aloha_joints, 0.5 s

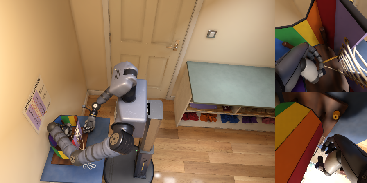R joints 6 42 -54 95 103 -25 98, 383 -47 150, 30 95 13, 1 14 -99, 6, tips 18 32 107, 18 62 108, 6 44 74, -10 40 66, -22 39 59. L joints 47 6 -63 59 69 -78 -37, 471 -21 152, -33 24 -91, -6 96 28, 0, tips 17 -38 106, 19 -52 108, 7 -44 67, -10 -42 60, -21 -40 54. Torso joints 923. Base. Camera 46 649 1600, -4 -61 -79, -100 -3 7
[0.820, 0.107, -1.097, 1.036, 1.213, -1.354, -0.643, 0.00, 0.017, -0.038, 0.106, 0.019, -0.052, 0.108, 0.007, -0.044, 0.067, -0.010, -0.042, 0.060, -0.021, -0.040, 0.054, 0.111, 0.730, -0.944, 1.662, 1.792, -0.438, 1.714, 0.06, 0.018, 0.032, 0.107, 0.018, 0.062, 0.108, 0.006, 0.044, 0.074, -0.010, 0.040, 0.066, -0.022, 0.039, 0.059, 0.923, 0.000, 0.000, 0.000]

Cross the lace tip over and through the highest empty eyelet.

[0.803, 0.085, -1.101, 0.971, 1.204, -1.317, -0.687, 0.00, 0.017, -0.040, 0.105, 0.019, -0.049, 0.106, 0.007, -0.044, 0.068, -0.010, -0.041, 0.059, -0.021, -0.040, 0.054, 0.180, 0.646, -1.011, 1.600, 1.690, -0.406, 1.825, 0.06, 0.018, 0.032, 0.107, 0.018, 0.062, 0.107, 0.006, 0.044, 0.074, -0.010, 0.040, 0.065, -0.021, 0.040, 0.059, 0.923, 0.000, 0.000, 0.000]
